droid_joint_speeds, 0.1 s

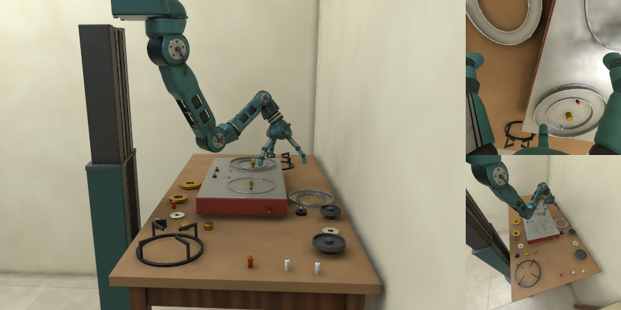R joints -36 21 102 -33 -97 -135, 465 205 122, 0 0 -100, -93 36 0, 148, tips 0 -100 142, 87 50 143, -86 50 143. Torso joints 760. Base. Camera 229 -1298 527, 4 97 -24, 100 -4 -1

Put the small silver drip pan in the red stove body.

[0.54, 0.11, -0.31, 0.20, 0.32, -0.15, 0.00, 0.000, 0.039, 0.017, -0.060, -0.033, 0.032, 0.064, -0.037, 0.031, 0.000, 0.000, 0.000, 0.00]
